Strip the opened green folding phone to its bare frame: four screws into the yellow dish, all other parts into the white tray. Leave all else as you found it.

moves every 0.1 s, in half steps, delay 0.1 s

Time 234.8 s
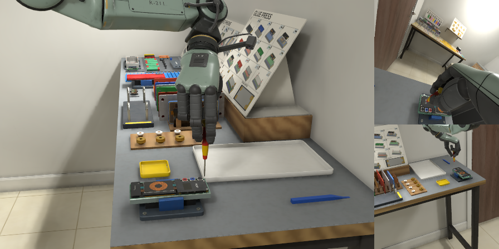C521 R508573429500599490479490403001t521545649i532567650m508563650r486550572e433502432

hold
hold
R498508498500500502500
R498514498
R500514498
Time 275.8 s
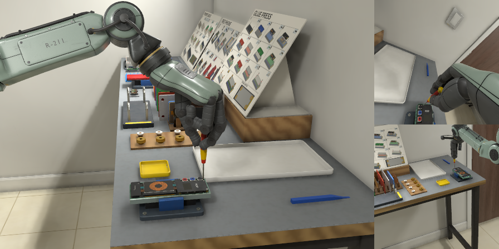C521 R506575428509600502596491475001t521545648i531567651m508563649r486551569e389535408

R500504494502444500500
R500504494500444500500
R502504494500446500500
R502504496502444500500
R502502496502444500500
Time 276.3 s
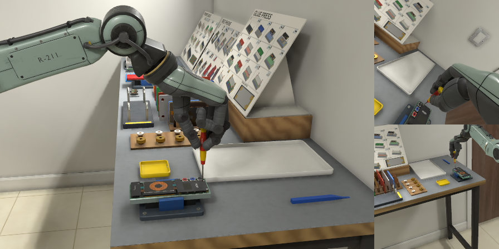C521 R506576426507600506596492527001t521545648i531567651m508563649r486551569e389535403

R502500494502442500500
R504502496500438500500
R506502496500436500500
R504502496502434502500
R504502496502430502500
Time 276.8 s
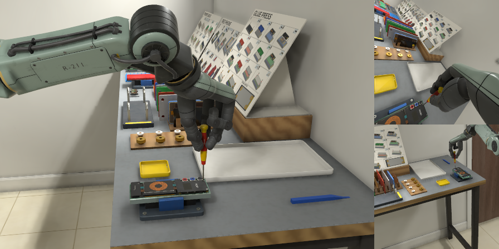C521 R507576426503600509565491575001t521545648i531567651m508563649r486551569e402530399

R506502498500428500500
R506500498500436500500
R504502498500446502500
R504502500500450502500
R504502500500452502500
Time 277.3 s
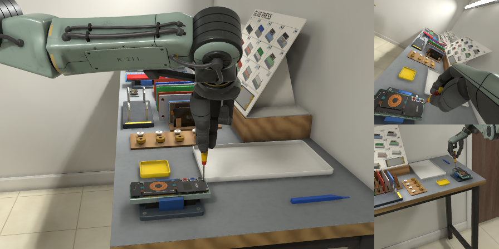C521 R508576425497600509512491599001t521545648i531567651m508563649r486551569e424517395

R504502500500456502500
R502500502500464500500
R502500502498470500500
R502502502498472500500
R500500502500480500500
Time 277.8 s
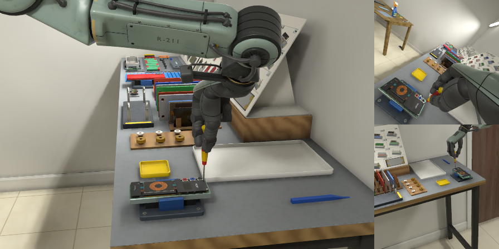C521 R509576425493600507475491597001t521545648i531567651m508563649r486551569e441501396

R500500500t500503499i499495498r500500501
R502496498500504500500r500499502
R500490498500512500500
R498488500500522500500
R496492500500532500500
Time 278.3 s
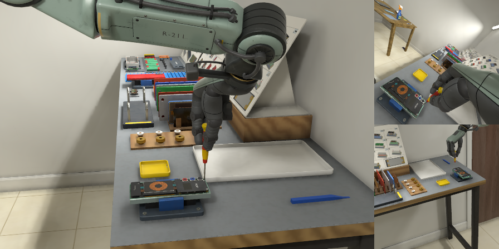C521 R509574425493600507475491597001t521544648i531567650m508563650r486550571e443498397

R496496500500538500500t501505499i498494498
R498498500500540500500t501506499
R498498500500540500500r500501499
R496496500500544500500
R494496500500554500500
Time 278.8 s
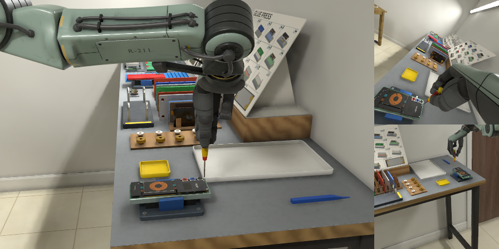C521 R508573425496600509512492599001t521545649i531567650m508563650r486551571e428514396

R494496500500560498500r500500499
R494496502500562498500
R496498502500564500500
R496500502500566500500
R496500504500564498500
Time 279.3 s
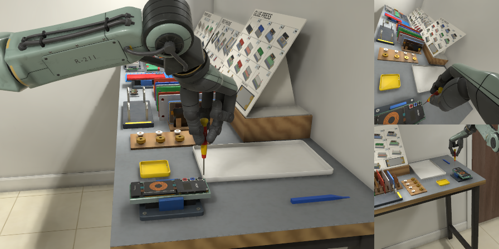C521 R507572425501600510565492576001t521545649i531567650m508563650r486551569e407528397

R496502504500564498500
R498502504500560498500
R498500504498558498500
R498500506498556500500
R498502506498556500500
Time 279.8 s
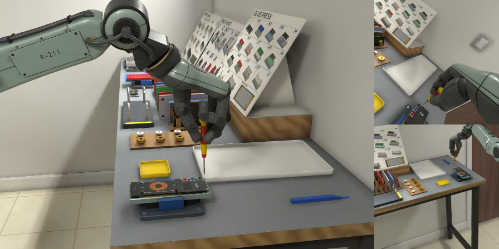C521 R506572426507599508596491527001t521545649i531567650m508563650r486551569e391534402

R500502504498556500500
R500502504498556500500
R500500506498556500500
R500500506498556500500
R502502506498560500500
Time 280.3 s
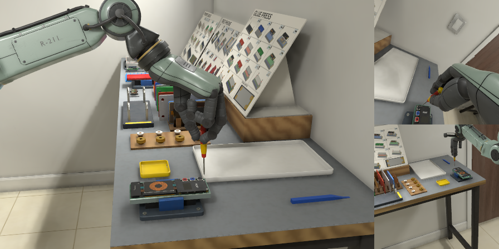C521 R506572427510599503596491474001t521545649i531567650m508563650r486551569e388535407

R502502506498562502500
R504500506498564502500
R504500504498568502500
R504500506498574502500
R504500506498578502500
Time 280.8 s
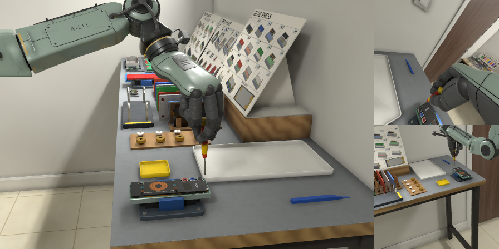C521 R507572428510599497562491422001t521545649i531567650m508563650r486551569e398531416

R504500504500574504500
R504500504500564504500
R504498502498558502500
R504498500498556502500
R504500500500548502500
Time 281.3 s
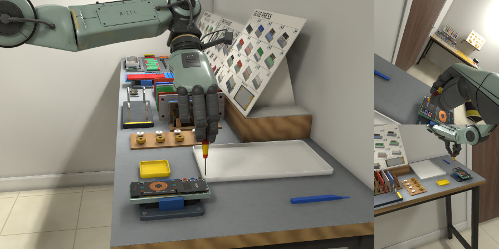C521 R508572429506599491504491400001t521545649i531567650m508563650r486551569e419517427

R504502502502538502500
R500502500500524502500
R500498500500510502500
hold
Rt501504499i499494498r500500501
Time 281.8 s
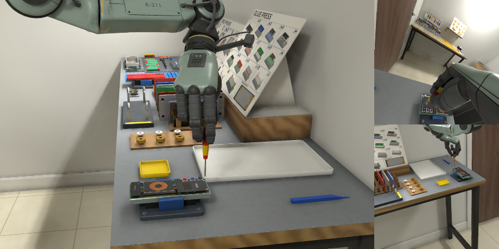C521 R508573429503599490479491403001t521545649i531567650m508563650r486551569e431505431

hold
Rr500499502
hold
R498502500
R498506500502500502500
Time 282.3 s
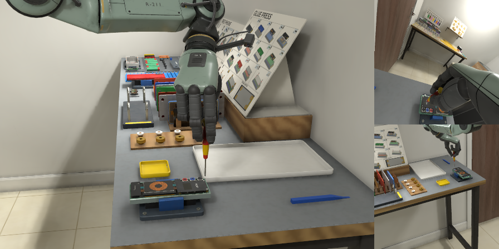C521 R508573429503600490479491403001t521545649i531567650m508563650r486550571e431505431

R500510500
R500510500
R500510500
R500508500
R500504500
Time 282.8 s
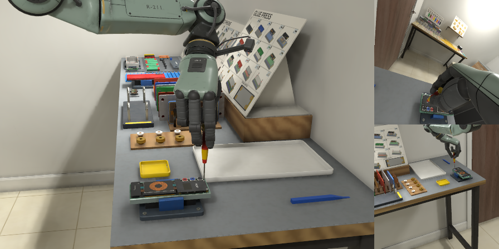C521 R508575429502600491479492403001t521545649i531567650m508563650r486550571e432504431

hold
Rt501505498
Rt501506498
Ri498494498r500501499
Rr500501498
hold
R498504500502486500500t502506498
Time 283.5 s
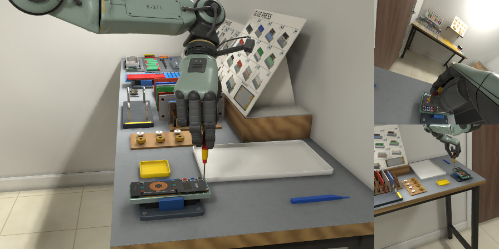C521 R508575429502600491479492403001t521545649i531567650m508563650r486551571e432504431

R498504500502466500500
R496504500500454500500
R494504498498446500500
R494504498500444500500
R494502498500442500500
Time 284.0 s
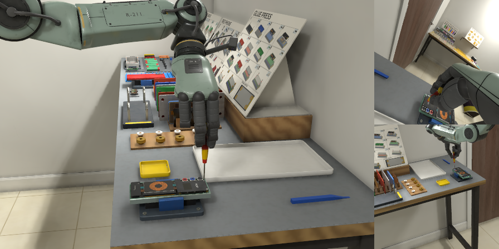C521 R508575429504600493511492401001t522545648i531567650m508563649r486551570e420516427

R496504496500434500500
R496504496500426498500
R494504494500422498500
R494504494500426500500
R496504494500432500500
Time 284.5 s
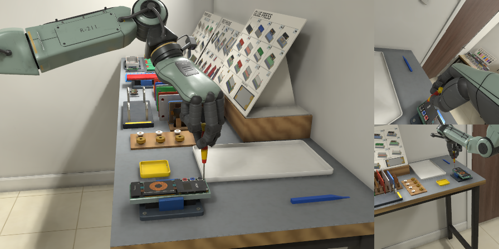C521 R507575428507600497568492427001t522545648i531567650m508563649r486551570e400530416

R498504496500434498500
R498504496502438498500
R498502494502442498500
R498504494500444500500
R500504494500444500500
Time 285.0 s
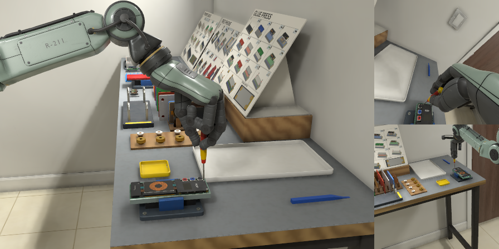C521 R506575427508600501597492479001t522545648i531567650m508563649r486551570e389535407

R500504496502444500500
R502504496502444500500
R502502494500444500500
R502504494500444500500
R502504496502442500500
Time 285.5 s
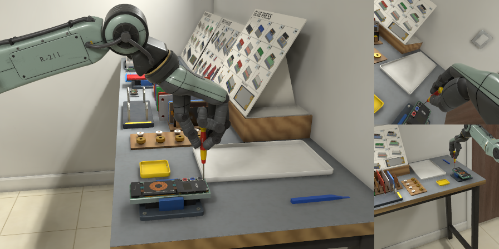C521 R506575426507600505595492532001t522545648i531567650m508563649r486551570e391534403

R502504496502438502500
R504504496500436502500
R504504496500434500500
R504504496500428500500
R506504496500426502500
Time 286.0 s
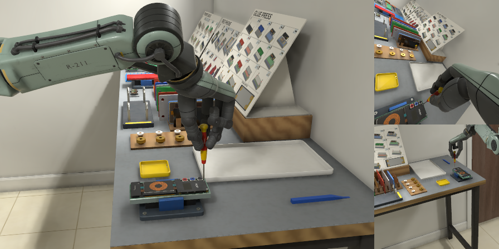C521 R507575426503600508561492579001t522545648i531567650m508563649r486551570e405529398

R506502498502432502500
R504502498500442502500
R504504498500448502500
R502504500500450502500
R502502502500454500500
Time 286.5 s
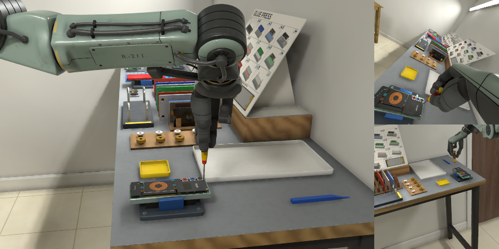C521 R508575425498600508506492599001t522545648i531567650m508563649r486551570e428514396

R504502502500460500500
R504504500498464502500
R500502500498474502500
R498502500500488500500
R500498500500502500500
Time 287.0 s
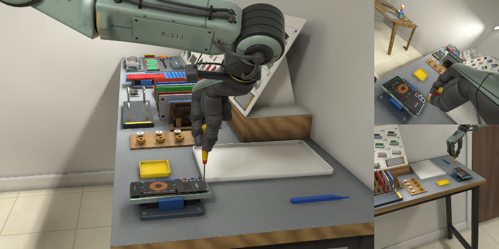C521 R509575426494600507471492595001t522545648i531567650m508563649r486551570e443497397

R500492500500512500500
R500490498498524500500t501504499
R498494498498534500500t500503499i499494498r500500501
R496496500500540500500t500504499
R496496500502542498500t501505499
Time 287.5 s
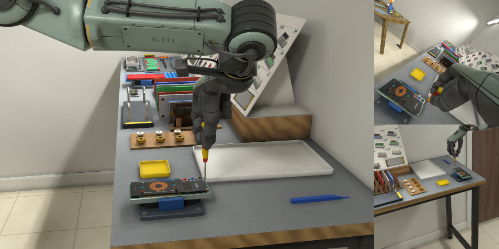C521 R508574425495600507485493599001t522545648i531567651m508563649r486551570e436506396

R496496500502544498500i498494498
R496496500500550500500r500500499
R496496500500558500500
R494496502500564500500t501506498
R494496502500566500500
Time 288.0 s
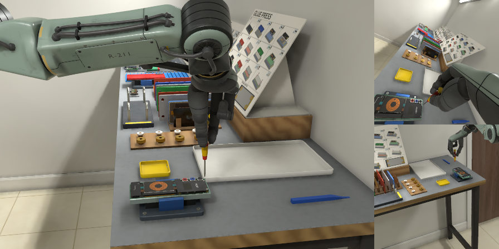C521 R508573425499600508532492595001t521545649i531567651m508563650r486551570e418522396

R496498504500566498500
R496500504500566498500
R496502504500566498500
R496502504498562498500
R498500504498558500500
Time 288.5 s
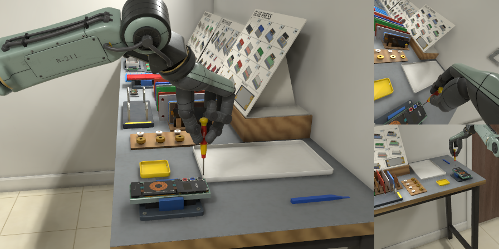C521 R507572426504600508582492557001t521545648i531567651m508563650r486551569e398532400

R498500504498556500500
R498502504498556500500
R500502504498556500500
R500500506498556500500
R500500506498556500500
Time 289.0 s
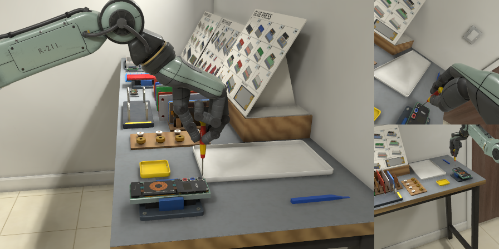C521 R506572426507600504600493506001t521545648i531567651m508563650r486551569e389535404

R500502504498556500500
R502502504498558500500
R502502506498562500500
R502500506498564500500
R502500506498566502500
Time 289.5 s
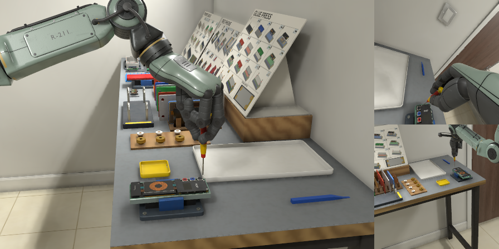C521 R506572427509600500587492452001t521545648i531567651m508563650r486551569e392533411

R504500506498572502500
R506500506498578502500
R506500504498578504500
R504500504500570504500
R504498502500560502500
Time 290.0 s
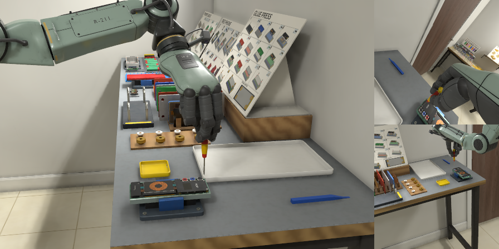C521 R507572428507600494536492407001t521545648i531567651m508563650r486551569e410524423

R504498500500556502500
R502498500500554504500
R502500500500544504500
R502502500500530502500
R500502500500514500500
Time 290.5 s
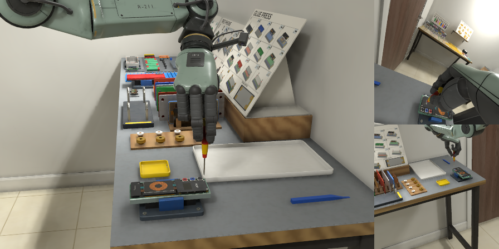C521 R508572429502600492485492401001t521545648i531567651m508563650r486551569e429507430

hold
Rt500503499i499494498
Rr500500501
Rr500499502
hold
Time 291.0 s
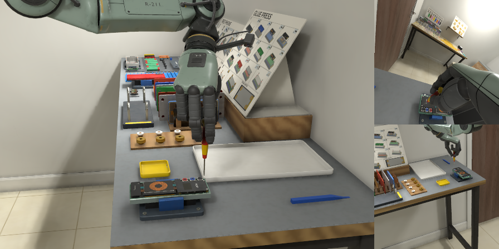C521 R508573429502600492479492403001t521544648i531567650m508563650r486551570e431505431

R500502502
R500508502498500500500
R500512500496500500500
R500514500
R500510502
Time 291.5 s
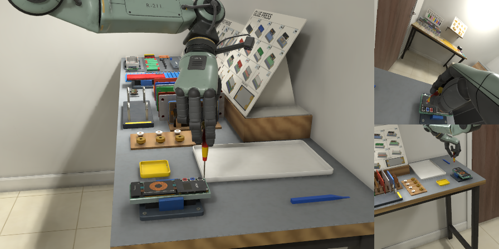C521 R508574429502599490479491403001t521544648i531566650m508563650r486550571e432504431

hold
Rt501505499
hold
Rt501506499i498494498r500501499
hold
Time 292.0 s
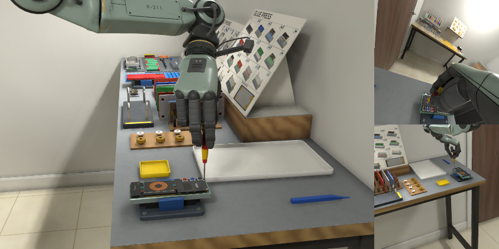C521 R508575429502599490479491403001t521544649i531566650m508563649r486550571e432503432

Rr500501498
Rt502506498
R500504498500494500500
R498504498500478500500
R496504500500462500500
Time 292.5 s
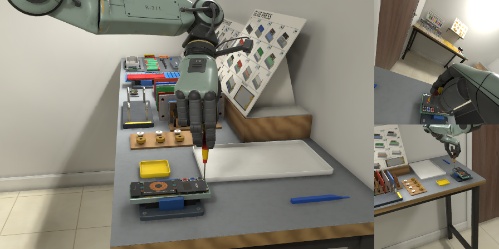C521 R508575429503599490483491402001t521545649i531567651m508563649r486551569e431504431

R494504500500452500500
R494504498500448500500
R496504496500444500500
R496504496500442500500
R494504496500432500500
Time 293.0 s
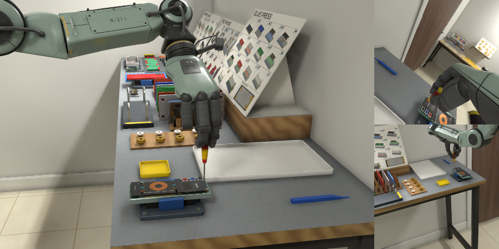C521 R507575429506600493530491405001t522545648i531567651m508563649r486551569e415520425

R494504496500424498500
R494504494500424498500
R494504494500428498500
R496504494500432498500
R498504494500436500500
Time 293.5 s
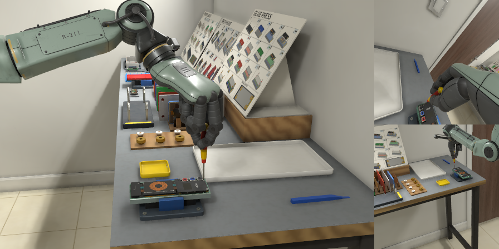C521 R506575428510600498583491445001t522545648i531567651m508563649r486551569e395532413

R498504494500440500500
R498504494502444500500
R498504494502446500500
R500504494500446498500
R500504494500446498500
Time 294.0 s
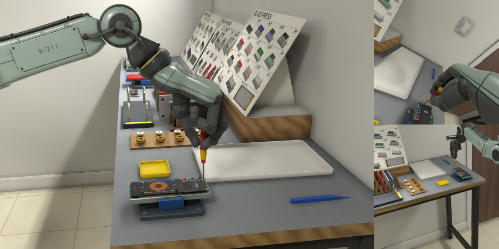C521 R506575427509600503600491497001t522545648i531567651m508563649r486551569e388535406

R500504494502446500500
R502504496502446502500
R504504496500444500500
R502504494500442500500
R502504494502440500500
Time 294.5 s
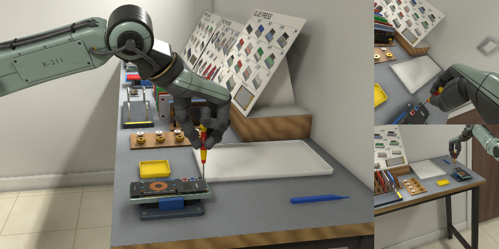C521 R507575426507599507588490547001t522545648i531567651m508563649r486551569e392534401

R504504496502438502500
R504504496500436502500
R504504496500430500500
R504504498500428500500
R504504498500434502500
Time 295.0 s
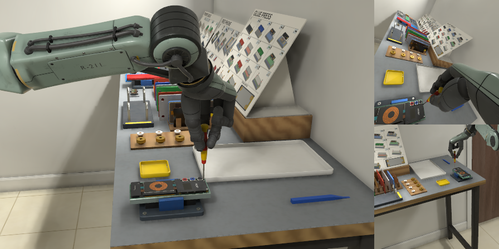C521 R507575426502599510544490589001t522545648i531567651m508563649r486551569e410527397

R504504498500444502500
R504504498500450502500
R504504500500452502500
R502504500500454502500
R502504500500460500500
